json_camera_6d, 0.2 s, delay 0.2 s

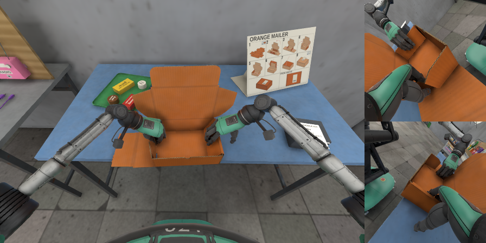R 160 81 624, -1 63 78, -100 3 -4, 84, tips 15 1 126, 22 100 126, 4 100 125, -13 97 121, -28 97 106. L -109 82 656, 0 51 86, -100 -2 1, 0, tips 15 -38 124, 20 -50 125, 5 -50 125, -12 -49 121, -27 -48 109. Base. Head 0 48. Camera 577, 0 -63 -77
{"right": {"position": [0.160, 0.081, 0.624], "rotation": [0.052, 0.779, -0.624, -0.999, 0.034, -0.041], "gripper": 0.084, "thumb": [0.015, 0.001, 0.126], "index": [0.022, 0.100, 0.126], "middle": [0.004, 0.100, 0.125], "ring": [-0.013, 0.097, 0.121], "little": [-0.028, 0.097, 0.106]}, "left": {"position": [-0.109, 0.082, 0.656], "rotation": [-0.021, 0.860, -0.510, -1.000, -0.017, 0.012], "gripper": 0.000, "thumb": [0.015, -0.038, 0.124], "index": [0.020, -0.050, 0.125], "middle": [0.005, -0.050, 0.125], "ring": [-0.012, -0.049, 0.121], "little": [-0.027, -0.048, 0.109]}, "base": [0.000, 0.000, 0.000], "head": [-0.001, 0.836]}

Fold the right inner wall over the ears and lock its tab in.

{"right": {"position": [0.170, 0.074, 0.628], "rotation": [0.050, 0.777, -0.628, -0.999, 0.045, -0.023], "gripper": 0.083, "thumb": [0.015, 0.002, 0.126], "index": [0.021, 0.099, 0.126], "middle": [0.004, 0.099, 0.125], "ring": [-0.013, 0.096, 0.121], "little": [-0.028, 0.097, 0.106]}, "left": {"position": [-0.111, 0.092, 0.666], "rotation": [-0.021, 0.854, -0.519, -1.000, -0.023, 0.004], "gripper": 0.000, "thumb": [0.019, -0.069, 0.109], "index": [0.019, -0.035, 0.118], "middle": [0.004, -0.043, 0.122], "ring": [-0.012, -0.045, 0.120], "little": [-0.027, -0.048, 0.108]}, "base": [0.000, 0.000, 0.000], "head": [-0.001, 0.834]}
